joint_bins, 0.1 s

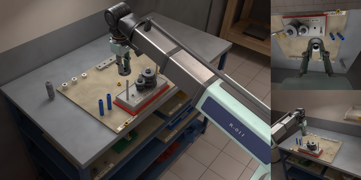R joints 3 104 119 119 -6 -103 -5, 728 -55 201, 0 -10 -99, -2 99 -10, 22. Torso joints 614. Base. Camera 125 540 826, 50 -56 -66, -73 -68 1

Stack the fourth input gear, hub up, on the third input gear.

134 127 126 126 132 129 123 33 128 128 128 128
